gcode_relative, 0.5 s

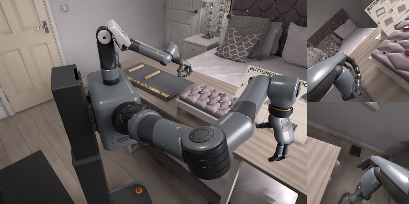R 514 -393 243, 2 45 -89, 0 -89 -45, 96, tips 17 -13 122, 29 102 125, 6 107 124, -18 107 121. L 561 287 175, 0 1 -100, -98 -18 0, 7, tips 16 -30 107, 25 -61 109, 6 -45 64, -14 -42 57. Base. Camera -56 -713 767, 31 77 -56, 92 -38 -2

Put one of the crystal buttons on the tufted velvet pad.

T2 G91 G1 X54.7 Y-90.1 Z1.8 A-0.1 B-0.5 C-5.3 S0.0
